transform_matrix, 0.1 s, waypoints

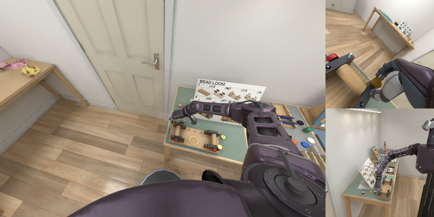R 455 -150 88, -1 0 -100, 26 96 -1, 31, tips 13 17 104, 20 61 105, 5 61 105, -8 34 55, -18 33 48. Base. Head -8 55. Camera 122 -13 747, 57 -8 -82, -14 -99 0
matrix: -0.965 0.263 -0.007 0.455 0.263 0.965 -0.003 -0.150 0.006 -0.005 -1.000 0.088; gripper: 0.031; thumb: 0.013 0.017 0.104; index: 0.020 0.061 0.105; middle: 0.005 0.061 0.105; ring: -0.008 0.034 0.055; little: -0.018 0.033 0.048
base: 0.000 0.000 0.000
head: -0.141 0.959

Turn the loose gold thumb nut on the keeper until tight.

matrix: -0.997 -0.083 -0.005 0.455 -0.083 0.996 -0.013 -0.150 0.006 -0.013 -1.000 0.087; gripper: 0.030; index: 0.020 0.060 0.105; little: -0.018 0.033 0.049
head: -0.143 0.958
